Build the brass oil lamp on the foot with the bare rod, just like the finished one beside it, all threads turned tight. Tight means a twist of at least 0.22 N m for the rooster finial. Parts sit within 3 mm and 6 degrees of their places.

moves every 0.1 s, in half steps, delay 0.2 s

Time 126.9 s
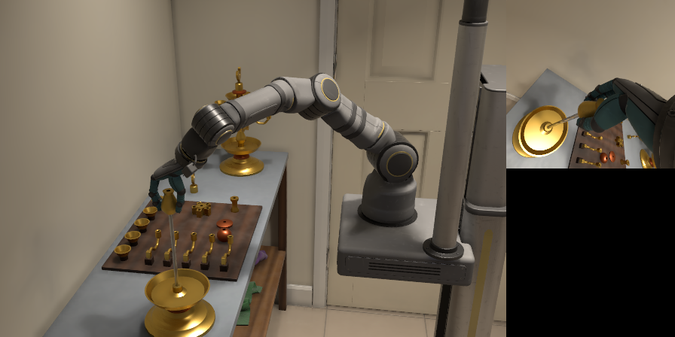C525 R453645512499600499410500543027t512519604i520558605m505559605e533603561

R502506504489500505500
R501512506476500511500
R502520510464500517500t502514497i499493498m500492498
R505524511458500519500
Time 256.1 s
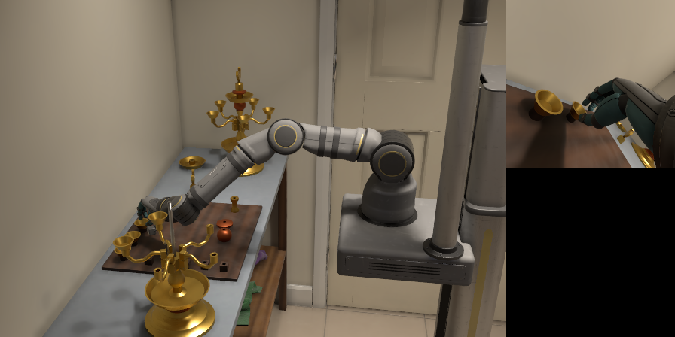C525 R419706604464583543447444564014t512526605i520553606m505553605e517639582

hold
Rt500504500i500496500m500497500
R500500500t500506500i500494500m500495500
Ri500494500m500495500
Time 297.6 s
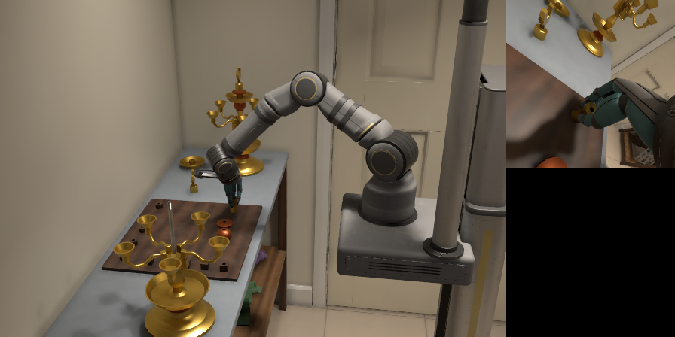C525 R480708636499600501537500593011t513524605i520547606m506548606e534612603

Rt501518495i498495497m499492497
hold
Ri498494498
Rt500514496m500491496
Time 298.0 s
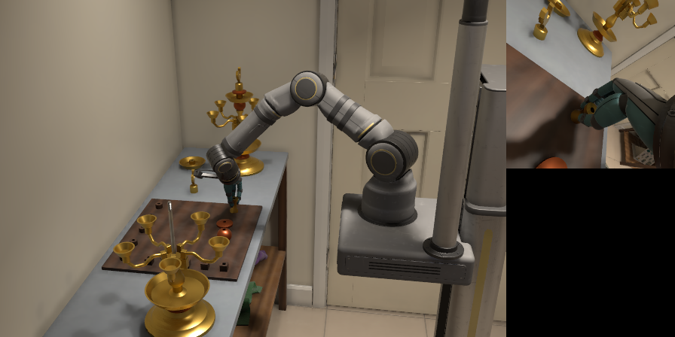C525 R480708636500600501537500593007t513526604i520546605m505547606e533612603

hold
hold
hold
R500480500
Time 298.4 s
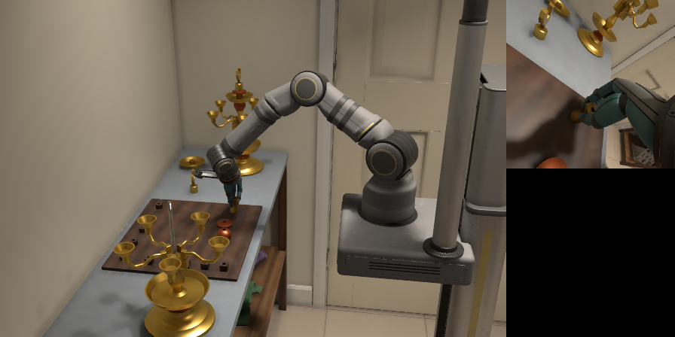C525 R480708636500600501537500593007t513526604i519546605m505547606e534612603

R500458496
R498434486500496500500
R496422471500490500500t500515495i499493497m499491495e529456487
R490418445500482500500t501517494i499492497m499490495
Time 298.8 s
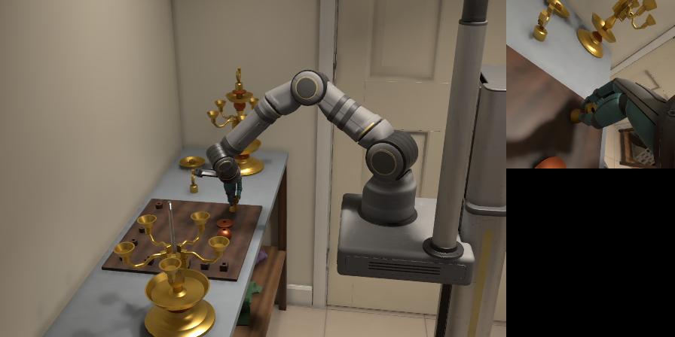C525 R480706636500600501537500593008t513526604i519546605m506548606e534610603

R486420421500474500500t501519493i498492496m499489494
R482422396499466498500t501520493
R479426382499462498500m499488494
R480426378499460498500
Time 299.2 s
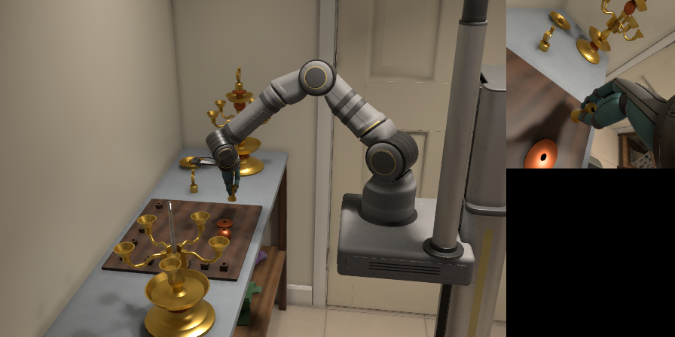C525 R479693627499600501528500596007t513527604i520545605m506547606e540601598

R479426376499460498500
R475426377500460500500
R472426376499460498500e521476464
R471424379499462498500
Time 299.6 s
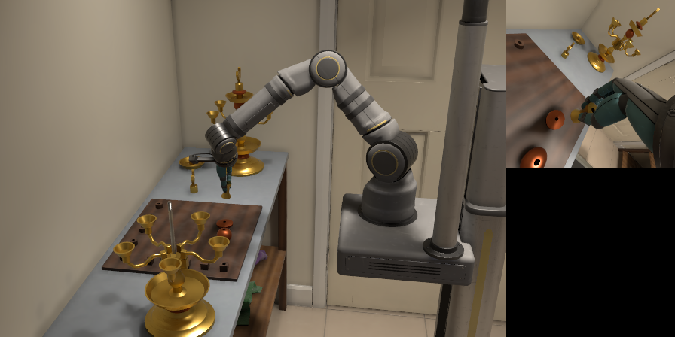C525 R476683611500600500510500600007t513527604i519545605m506547606e543596592

R468422381499462498500
R467420383500464500500
R466418381500464500500
R466418381500464500500
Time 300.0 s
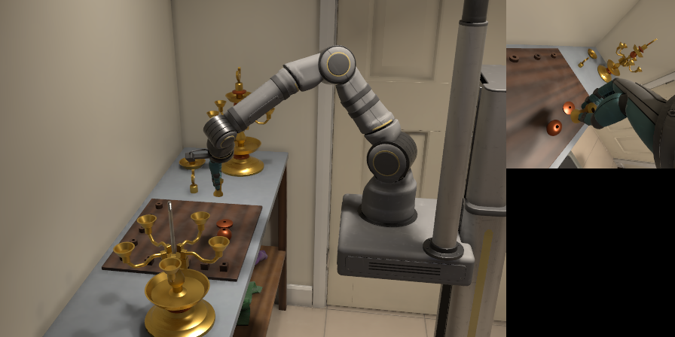C525 R471670590501600500486500599007t513527604i519545605m507547606e546592585

R468420381500464500500
R470422382500462500500
R472424381500460500500e483508473
R476424379500458500500t500519493i499493498m498487493
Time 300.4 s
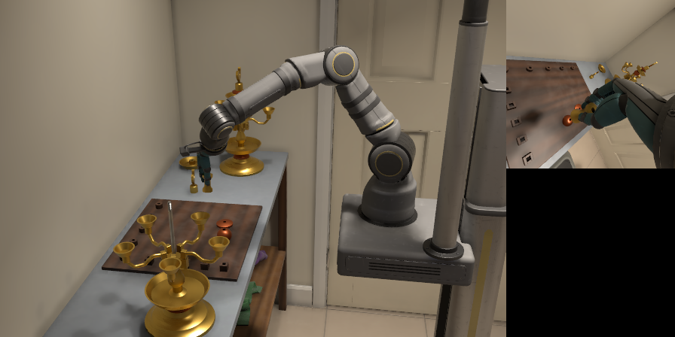C525 R466657571500600501467499594007t513527604i519545605m507547606e545591579

R479426376500458500500
R482426374498456501500
R484428373498454501500
R487430374498454501500
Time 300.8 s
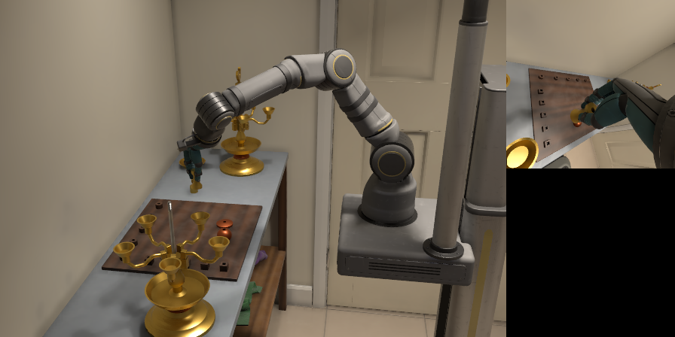C525 R462647554500600501450499586007t513527604i520545605m508547606e543593576

R487432374498454501500
R487440379498458501500
R484450387498462501500
R483474409498472501500
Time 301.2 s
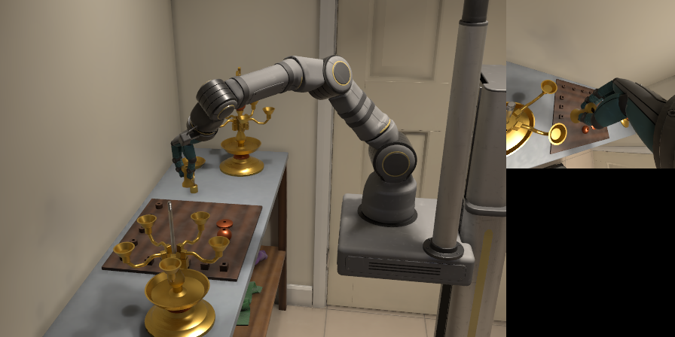C525 R460636535500600501430500572007t513526604i520545605m508547606e540595568

R480494432498482501500
R484504461
Rt501520493i499494497m496486492
hold
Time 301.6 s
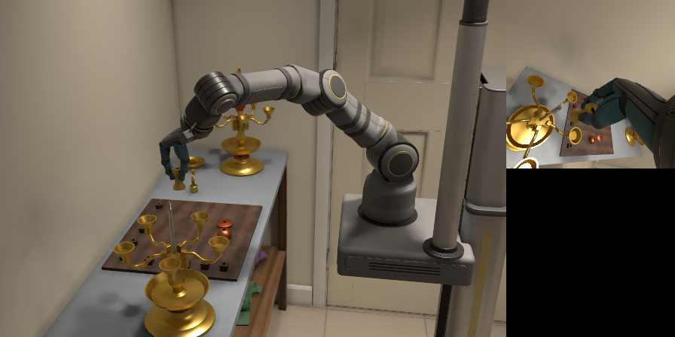C525 R457631519500600500419500559007t513526604i520545605m508547606e536601558

hold
Ri498495499
hold
hold
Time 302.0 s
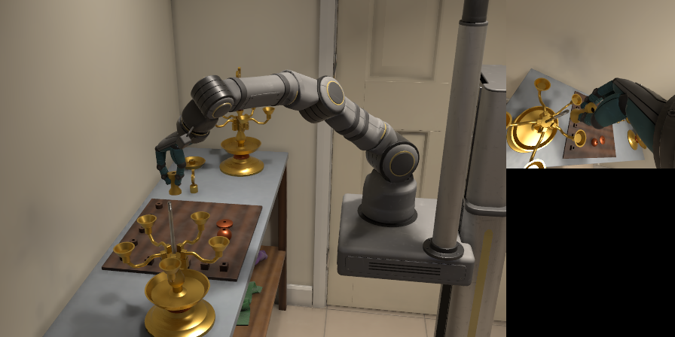C525 R456631516500600500418500557007t513526604i520545605m508547606e535603556

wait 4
R500498504
hold
hold
Rt502520493i499494497m496485491
hold
hold
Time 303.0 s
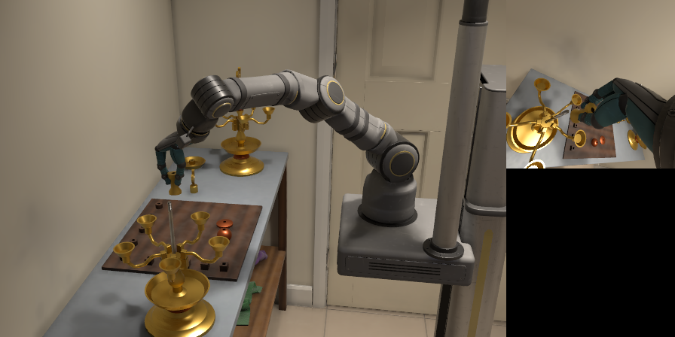C525 R456631516500600500418500557007t513526604i520545606m508547606e535603556

Ri499495498m498486492
hold
R497500499503500501500
R496502495504500500500t499517493m501488493
